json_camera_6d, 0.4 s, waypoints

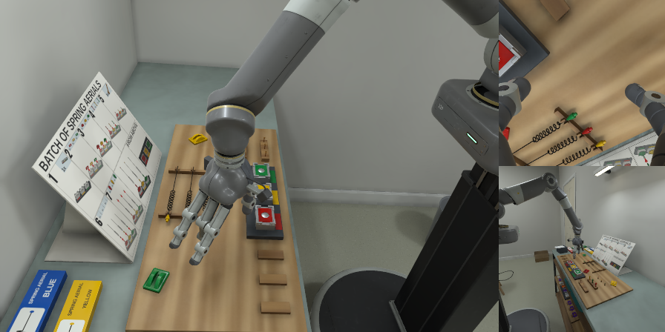R -51 128 853, -6 79 61, -65 44 -63, 109, tips 0 -71 176, 30 124 157, 0 61 178, -30 124 157. Base. Camera 708, 8 -79 -60
{"arm": {"position": [-0.051, 0.128, 0.853], "rotation": [0.761, 0.434, -0.482, -0.645, 0.436, -0.627], "gripper": 0.109, "thumb": [0.000, -0.071, 0.176], "index": [0.030, 0.124, 0.157], "middle": [0.000, 0.061, 0.178], "ring": [-0.030, 0.124, 0.157]}, "base": [0.000, 0.000, 0.000]}

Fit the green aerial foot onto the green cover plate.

{"arm": {"position": [-0.112, 0.154, 0.811], "rotation": [0.985, 0.155, -0.078, -0.157, 0.604, -0.781], "gripper": 0.080, "thumb": [0.000, -0.058, 0.176], "index": [0.030, 0.125, 0.157], "middle": [0.000, 0.042, 0.178], "ring": [-0.030, 0.124, 0.158]}, "base": [0.000, 0.000, 0.001]}
